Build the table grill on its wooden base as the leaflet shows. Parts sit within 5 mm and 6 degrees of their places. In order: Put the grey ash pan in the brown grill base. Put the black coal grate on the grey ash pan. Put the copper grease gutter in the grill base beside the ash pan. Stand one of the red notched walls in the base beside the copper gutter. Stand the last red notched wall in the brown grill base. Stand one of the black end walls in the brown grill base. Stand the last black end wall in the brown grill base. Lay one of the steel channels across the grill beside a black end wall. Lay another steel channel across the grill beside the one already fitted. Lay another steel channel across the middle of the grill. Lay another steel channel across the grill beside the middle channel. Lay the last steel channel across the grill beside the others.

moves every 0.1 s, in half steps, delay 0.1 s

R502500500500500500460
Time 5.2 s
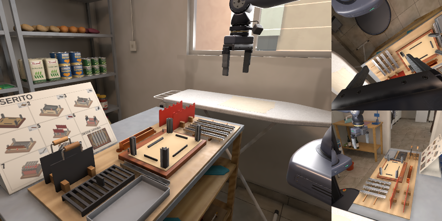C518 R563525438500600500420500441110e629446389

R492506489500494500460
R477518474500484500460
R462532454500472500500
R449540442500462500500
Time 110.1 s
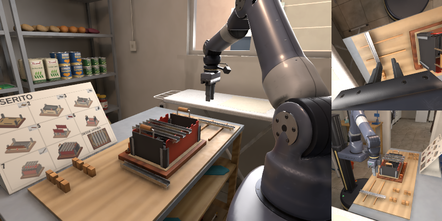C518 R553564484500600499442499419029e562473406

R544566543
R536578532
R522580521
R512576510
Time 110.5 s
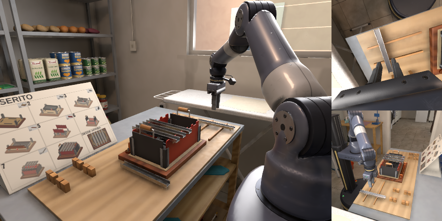C518 R560581491500600499442500419029e566484416

R503556504
R500534500
R500514498
hold
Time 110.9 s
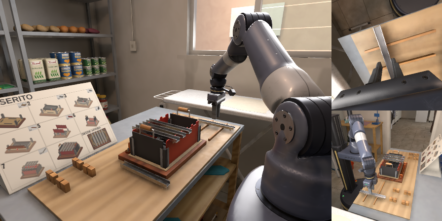C518 R561590492500600500442500419029e566488419

hold
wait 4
R499498496
hold
hold
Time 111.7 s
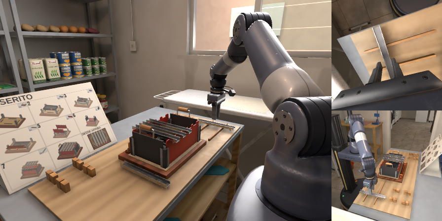C518 R561590492500600500442500419029e566488419

hold
R500510498500498502515
R498524498
R498538498
R498542498
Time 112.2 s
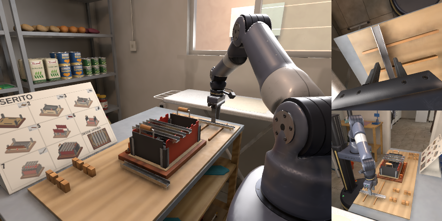C518 R560595492499600500442500418044e566490420

R500532498
R500516500
hold
R502500498
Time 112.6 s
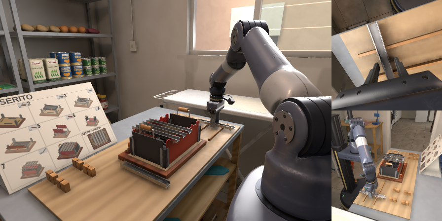C518 R560600492499600500442500418044e565493422

hold
hold
R500498498500500500460
R500498498500500500460
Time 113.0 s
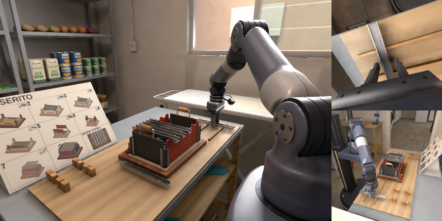C518 R560599492499600500442500418039e566493422

R500498498500500500461
hold
hold
hold
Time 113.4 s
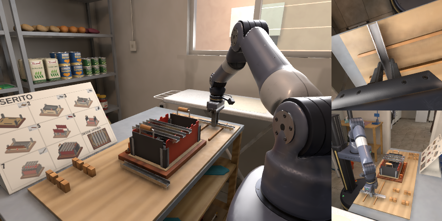C518 R560599492499600500442499418022e565493422

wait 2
R500474498
R499448496
R494428491
R487422484
R478420477
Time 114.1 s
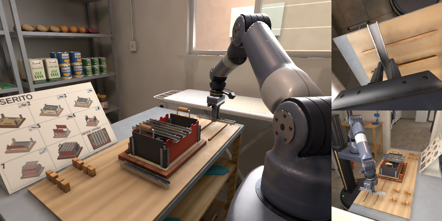C518 R559588491499600500442500418022e565485417

R470426467
R458432457
R448438448
R441448439
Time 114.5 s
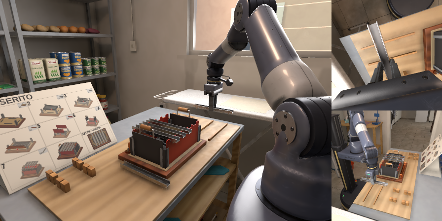C518 R552573483499600500442500418022e561473407

R436456434
R433464432
R431470431
R429472429
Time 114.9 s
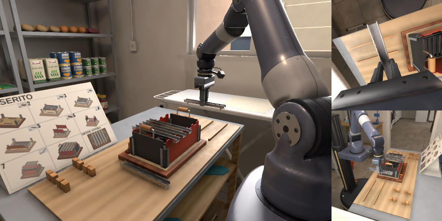C518 R537564469500600500442500418022e556464395

R429472429
R429474429
R428476427
R429486429
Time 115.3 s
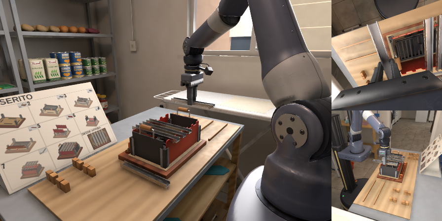C518 R521558453500600500442500418022e551458383

R431500433
R441524441
R456542457
R475542476
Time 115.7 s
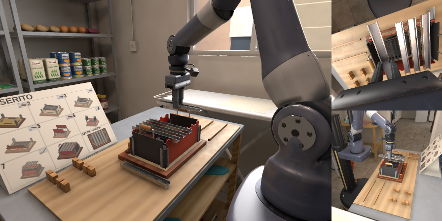C518 R507561439500600500442500418022e546457379

R492530491
R500514498
hold
hold
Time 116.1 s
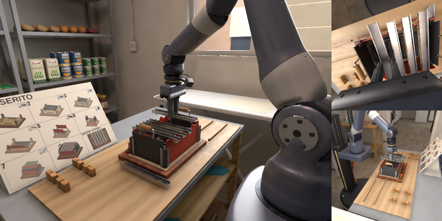C518 R505567437499600500442500418022e544458380

hold
hold
hold
R504498499
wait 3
R500510502
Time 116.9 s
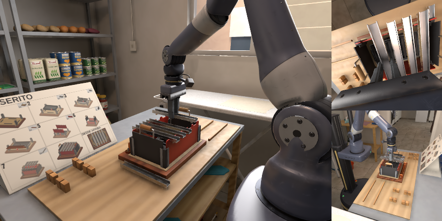C518 R505567437499600500442500418022e544458380

R499520504500502500500
R501524504
R500522502
R502520500
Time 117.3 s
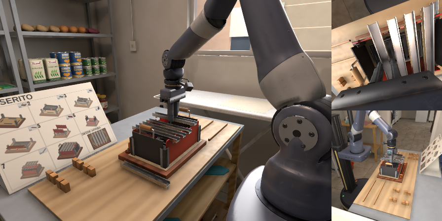C518 R505572438500600500441500419022e543460383

R500516498
R502512498
R502508500
hold
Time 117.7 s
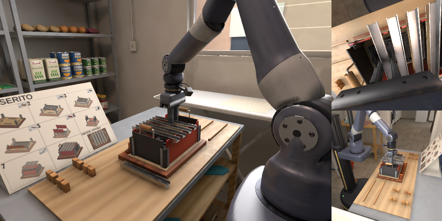C518 R505575438499600500441500419022e542461384

hold
hold
R502502500502500500510
R502502500502500500507
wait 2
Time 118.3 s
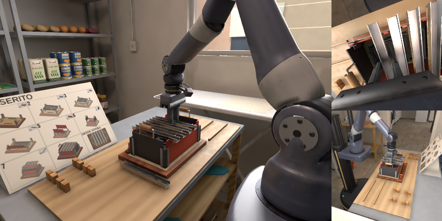C518 R505575438500600500441500419029e542462384

hold
hold
R500468498
R499438494
R490432475502500500500
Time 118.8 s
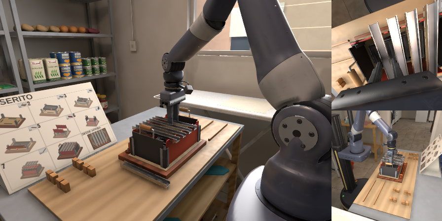C518 R505569438500600501441500419029e544459381

R476442455504500497500
R467454437503500495500
R461462426505500495500
R457472416505500495500
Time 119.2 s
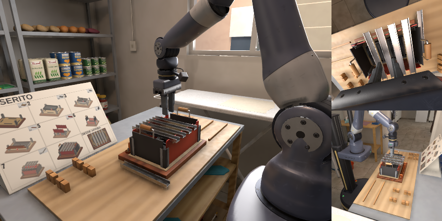C518 R498558425502600504442505419029e545454370

R455478416505500495500
R453484415507500495500
R452492411507500495500
R455512415505498495500
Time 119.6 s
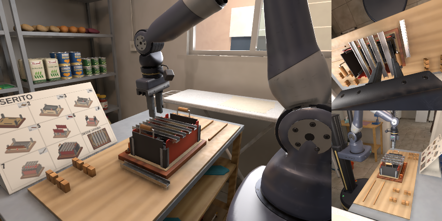C518 R487555405507599510442512419029e543452360

R456530422506498497500
R462554436504500497500
R473572450502500498500
R484582468502500498500
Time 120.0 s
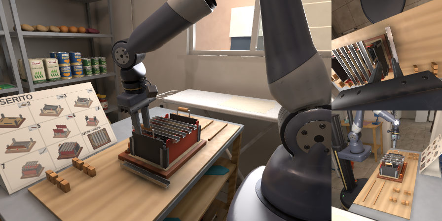C518 R479566391510599513443517420029e534455357

R493578483
R499560494
R500538498
R500518500
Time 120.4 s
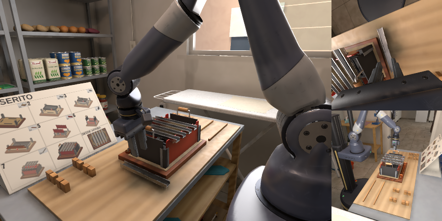C518 R478580388510598514443517420029e525459359

hold
R502498500
hold
R502500500500500500484
R502510502500500502500
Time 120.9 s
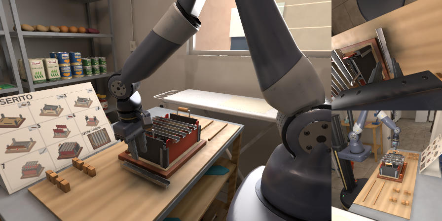C518 R478580388510598514443517420023e525460360

R502524502
R502548502
R502566502
R502564500
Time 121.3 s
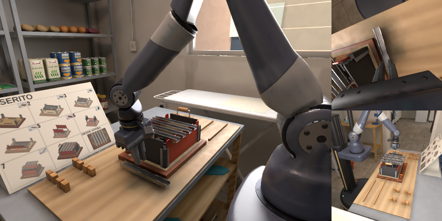C518 R478590389510599514443517420013e519464362

R500552500
R500534500
R502518500
R502504500
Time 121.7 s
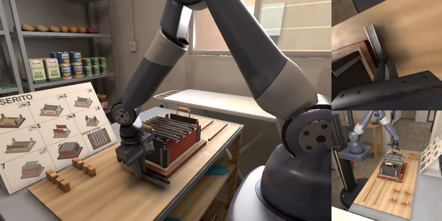C518 R478599388510599514443517420013e514469364

hold
hold
R502498500500498500487
hold
hold
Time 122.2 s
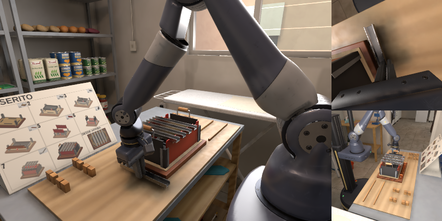C518 R478599388509599514443517419002e514469364

hold
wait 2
R502480502
R502460502
R502444502
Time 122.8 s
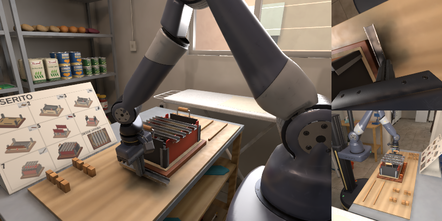C518 R478595389509599514444517419002e516466363

R502432502
R505426503
R507424505
R508422509498500500500
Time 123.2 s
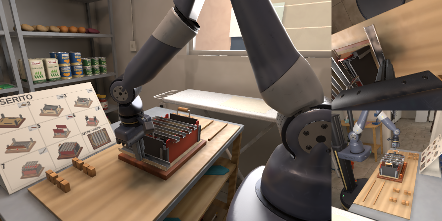C518 R478579389509599514444517419002e526459360

R508420513
R513420518
R516420524498502502500
R522426535
